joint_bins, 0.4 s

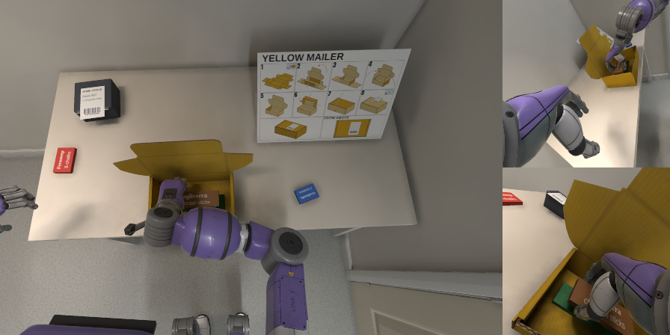R joints 88 13 -72 103 24 -97 73, 512 57 863, 0 -1 -100, 100 2 0, 43, tips 15 16 124, 21 74 125, 4 75 125, -12 75 122. L joints 42 68 15 99 96 -86 -35, 456 402 998, 7 -5 -100, -70 71 -9, 60, tips 15 -10 124, 21 -84 125, 4 -84 125, -12 -85 122. Torso joints 388. Base. Camera 314 -146 1721, 32 -3 -95, -4 -100 1

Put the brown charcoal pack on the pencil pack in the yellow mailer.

122 129 119 121 121 140 132 76 128 128 128 128 128 128 128 128 128 128 128 128 128 128 128 128 128 128 128 159 128 128 128 128 128 128 128 128 128 128 128 128 128 128 128 128
